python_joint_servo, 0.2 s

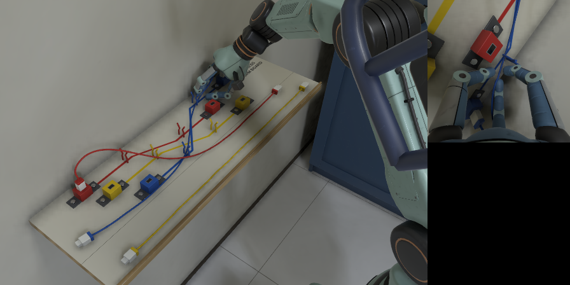R joints 32 23 87 52 53 -71, 578 -187 21, 50 34 -79, 83 8 56, 18, tips 0 -16 145, 16 9 147, -15 9 146. Torso joints 112. Base. Camera 65 558 728, 39 -60 -70, -84 -55 0
arm.servo_j([0.551, 0.408, 1.521, 0.913, 0.933, -1.240])
arm.gripper.move(0.018)
arm.move_thumb(0.000, -0.016, 0.145)
arm.move_index(0.016, 0.009, 0.147)
arm.move_middle(-0.015, 0.009, 0.146)
torso.move(0.112)
base.move(0.000, 0.000, 0.000)

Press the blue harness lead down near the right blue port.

arm.servo_j([0.552, 0.409, 1.522, 0.913, 0.933, -1.241])
arm.gripper.move(0.046)
arm.move_thumb(0.000, -0.033, 0.146)
arm.move_index(0.025, 0.015, 0.146)
arm.move_middle(-0.029, 0.016, 0.146)
